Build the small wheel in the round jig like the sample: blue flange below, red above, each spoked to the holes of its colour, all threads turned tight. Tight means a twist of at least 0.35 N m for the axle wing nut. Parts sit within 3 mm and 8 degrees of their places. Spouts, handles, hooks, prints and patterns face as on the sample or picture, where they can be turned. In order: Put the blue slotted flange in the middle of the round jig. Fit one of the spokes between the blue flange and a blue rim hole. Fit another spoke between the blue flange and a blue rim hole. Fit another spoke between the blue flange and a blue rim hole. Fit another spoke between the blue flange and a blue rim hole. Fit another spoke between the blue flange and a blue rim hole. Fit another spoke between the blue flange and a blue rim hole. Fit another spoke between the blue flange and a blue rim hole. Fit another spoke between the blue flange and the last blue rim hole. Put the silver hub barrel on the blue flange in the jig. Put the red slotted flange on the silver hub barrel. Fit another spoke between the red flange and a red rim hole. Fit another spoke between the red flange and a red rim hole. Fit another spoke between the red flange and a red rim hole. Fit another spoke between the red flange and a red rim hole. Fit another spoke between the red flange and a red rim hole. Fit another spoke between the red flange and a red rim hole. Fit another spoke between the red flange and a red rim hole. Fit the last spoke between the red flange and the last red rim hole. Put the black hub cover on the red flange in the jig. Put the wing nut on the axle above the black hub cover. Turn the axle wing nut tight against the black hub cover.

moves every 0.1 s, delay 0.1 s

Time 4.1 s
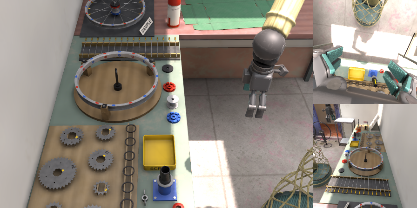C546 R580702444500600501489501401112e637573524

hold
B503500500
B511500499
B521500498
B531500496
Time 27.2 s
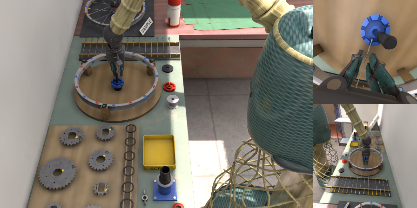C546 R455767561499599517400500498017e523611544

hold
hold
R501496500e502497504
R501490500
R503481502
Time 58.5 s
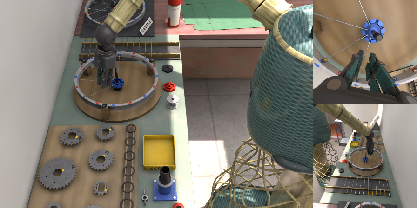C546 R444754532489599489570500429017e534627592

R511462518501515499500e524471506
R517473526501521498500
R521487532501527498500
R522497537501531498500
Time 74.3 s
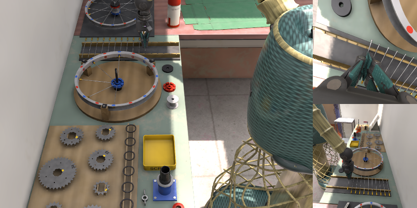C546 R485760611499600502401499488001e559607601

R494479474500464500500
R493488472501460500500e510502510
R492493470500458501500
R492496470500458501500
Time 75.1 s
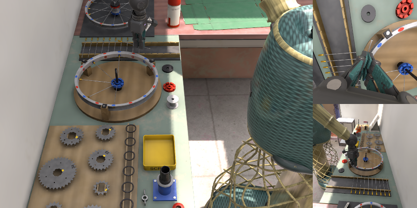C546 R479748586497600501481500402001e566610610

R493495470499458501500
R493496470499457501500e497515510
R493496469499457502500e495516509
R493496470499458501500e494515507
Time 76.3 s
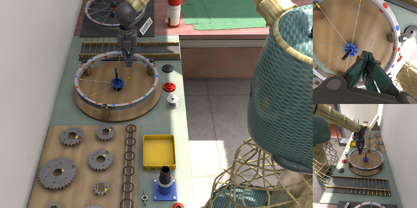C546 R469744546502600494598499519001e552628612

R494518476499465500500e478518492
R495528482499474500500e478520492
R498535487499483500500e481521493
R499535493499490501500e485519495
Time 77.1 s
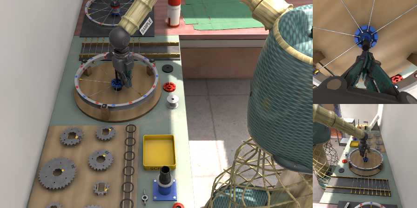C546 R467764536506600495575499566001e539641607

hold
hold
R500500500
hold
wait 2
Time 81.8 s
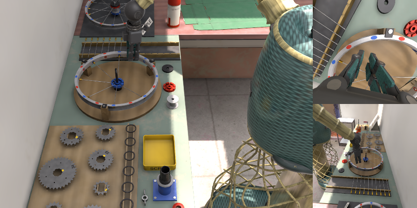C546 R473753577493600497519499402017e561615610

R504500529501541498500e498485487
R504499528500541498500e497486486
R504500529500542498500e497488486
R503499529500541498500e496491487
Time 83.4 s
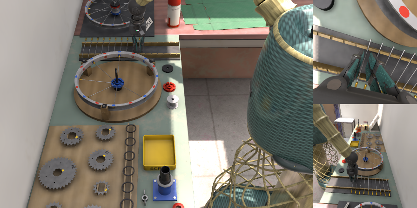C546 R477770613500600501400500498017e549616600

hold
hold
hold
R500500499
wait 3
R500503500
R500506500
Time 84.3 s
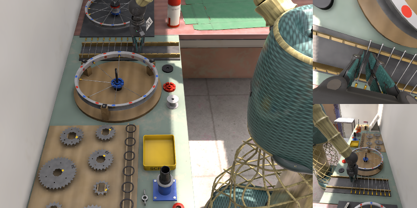C546 R477770613500600501400500498017e548616600

R500507500
R500506500
R500503500
hold
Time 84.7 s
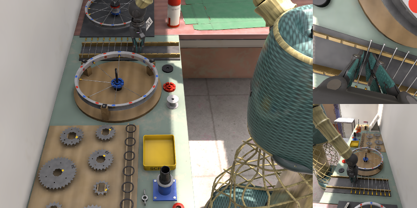C546 R477773613500600501400500498017e547618600

R501499499501500501483
hold
R500500499500500500500
hold
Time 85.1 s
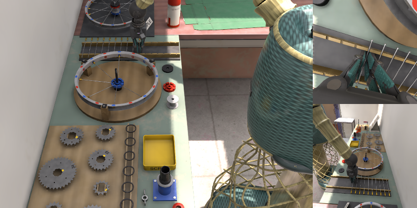C546 R477773613499600502400499498001e547618600

R500500500
hold
hold
hold
R500496500
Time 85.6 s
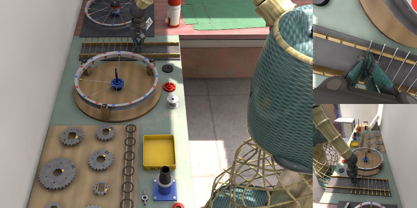C546 R477773613499600502400499498001e547618600

R500490499500501500500
R500480497500502500500e509488498
R499471494500504500500e512482495
R499466486500509500500e508476485
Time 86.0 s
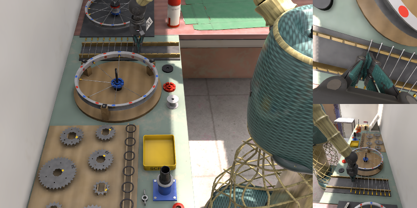C546 R477765612499600501400499501001e551613599

R498467479501514499500e502473474
R496475471501520499500
R495484464501525499500
R495492461501527499500
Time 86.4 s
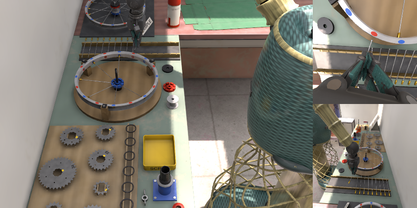C546 R476755602500600503403499525001e550604589

R496498460501528499500
R496500460501529499500e479493453
R495500459501529499500e481495453
R495500459501529499500e482497452
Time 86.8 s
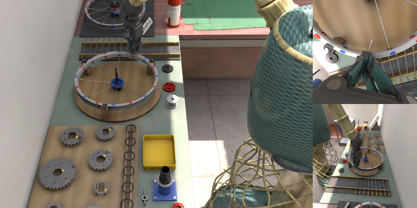C546 R474754585502600504423499564001e541598567

R495500459501529499500e484498453
R494500459501529499500
R495501460500529499500
R495502461500529499500
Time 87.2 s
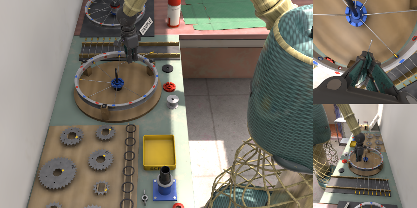C546 R471754564505600504463498593001e533598541

R495503461500528499500
R496509466500524499500e488510456
R497515472500520499500e487515463
R498519482500513499500
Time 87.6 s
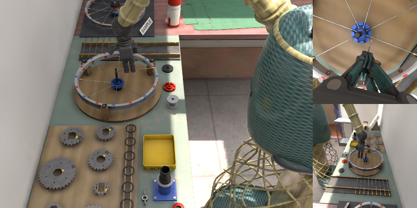C546 R470757550508600502496498600001e529600525

R498518491500507500500
R499514496500503500500
R500508498500501500500
R501503499
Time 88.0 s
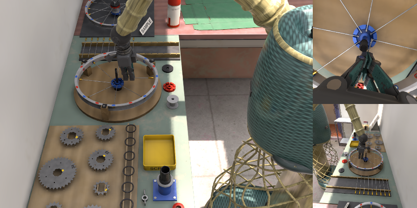C546 R469765546508600501506498600001e524606519

hold
hold
hold
hold
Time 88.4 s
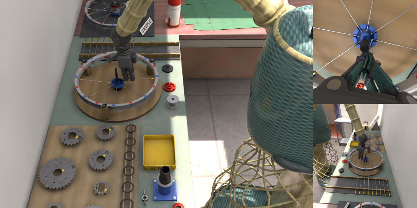C546 R469765546508600501506498600001e524606519

hold
R501500499
R503500499499499500500
R504500498499498499500
R504500497500498499500
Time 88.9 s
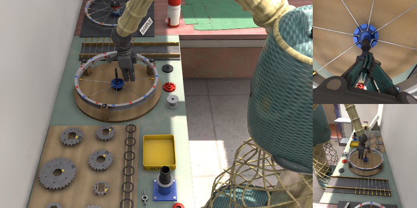C546 R470765546509600501505499600001e524606520

R504500497500498499500
R505500497500498499500
R505500497500497499500
R504500497500497499500
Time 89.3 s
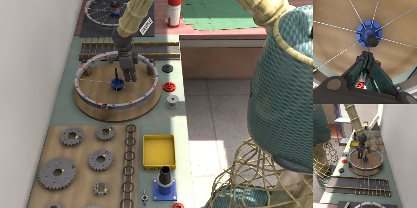C546 R472765545510599501502499600001e525606519

R503501497500497499500
R503502497500498498500
R502503498500499497500
R500504500500499496500
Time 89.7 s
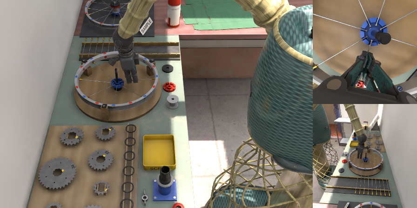C546 R473766544512599501498499600001e524607518

R499504500
R499502500500500499500
hold
hold
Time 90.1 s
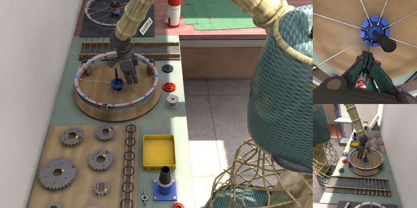C546 R473767544516599501498499600001e523608517

hold
R500500500500500501511
hold
hold
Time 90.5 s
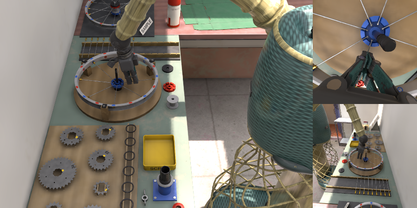C546 R473767544516599501498499600006e523608517

hold
hold
hold
R501496500
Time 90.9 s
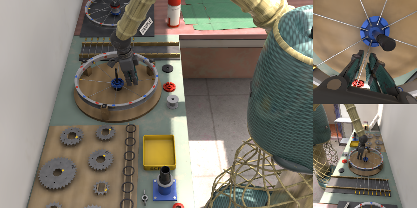C546 R473767544515599501498499600017e523608518

R501490500
R500480503500498500500
R499471507500495500500
R499468516500489501500e516479513
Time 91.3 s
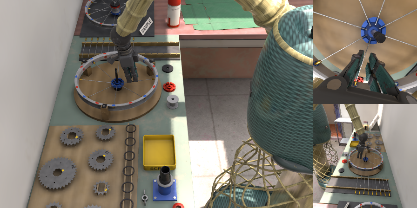C546 R473759545515599502494499600017e527603517

R499472525500483502500
R498481535499478502500
R498491540499474502500
R497498542499472502500
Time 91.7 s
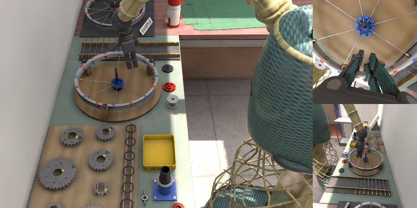C546 R472750557512599505468499595017e532597526

R498501543499471502500
R498502544499471503500e510501554
R498502544498471503500e513503556
R498502543498471502500e513506554
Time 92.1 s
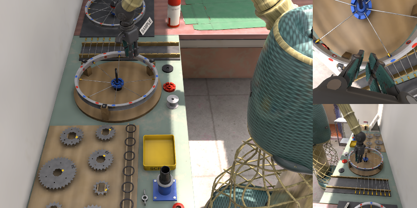C546 R471751579505600506427499568017e537597553

R498502543498471502500
R497502542498471502500
R498504542498472501500
R498509540498474501500
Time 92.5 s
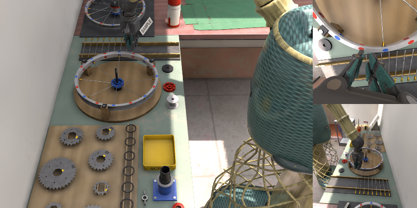C546 R470752598501600504405500530017e543601577

R498516536498476501500e513523548
R499524527499481501500e506526539
R500529519499487501500e498526526
R499528510500492500500e493522515
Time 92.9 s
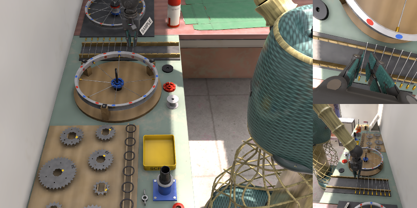C546 R469762611499600501400499501017e546613594

R500524504e492517507
R500516500e493511502
R500509499500500501500e496506500
hold
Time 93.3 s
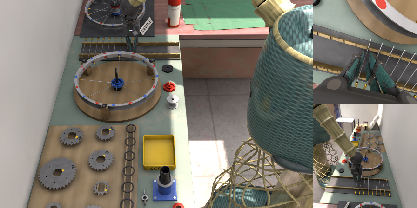C546 R469770612500600501400500498017e543618596

R501500499
hold
hold
hold
R500503500
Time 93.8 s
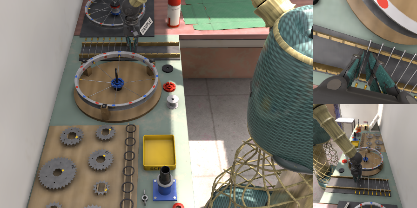C546 R469770612499600501400499498017e543618596

R500506500
R500507500
R500506499
hold
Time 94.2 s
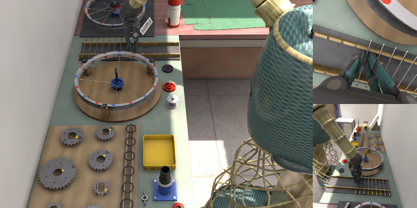C546 R469773613499600501400499498017e542620596

hold
R500499500500500500483
hold
hold
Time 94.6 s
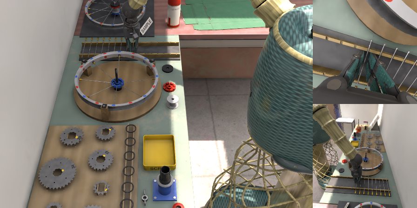C546 R469773613499600501400499498009e542620596

R501500499
hold
hold
hold
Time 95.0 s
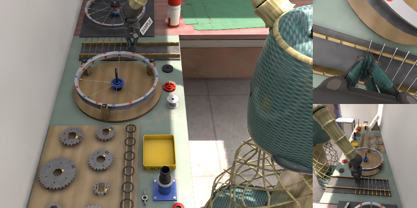C546 R469773612499600501400499498001e542620596

hold
R500496499
R500489499
R500478497500501500500
R499469494500503500500
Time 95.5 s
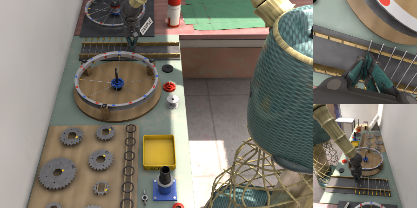C546 R469768612499600501400499498001e544617595

R498463487501506499500e509475486
R498463478501509499500e506472478
R497471469501512499500e498474467
R495480463501515500500e491479461
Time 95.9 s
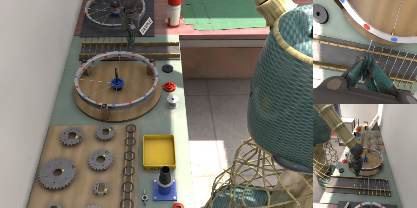C546 R468754603500600502401499512001e546605586

R495489459502518499500e486483457
R496494459502519499500
R496496457501519499500
R495496457501518499500
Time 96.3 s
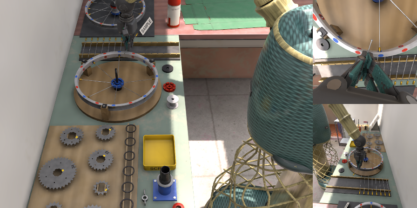C546 R466750585501600505408499539001e540599566

R495497457502518499500
R495498457502518499500e489496456
R496501459501518499500e490500461
R496507462500517499500e488503463
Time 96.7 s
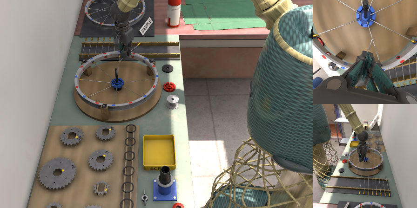C546 R464750567504600507422499563001e534598546

R497517469500514499500e484510470
R497525476501510499500e483515478
R498528486501506500500
R499525494
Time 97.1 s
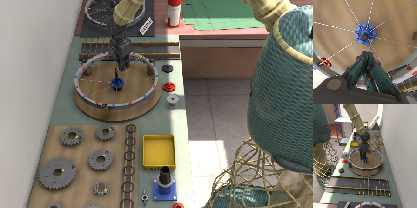C546 R463760556506600507433499574001e527604535

R501517498
R501509499
hold
R500500500500501500500
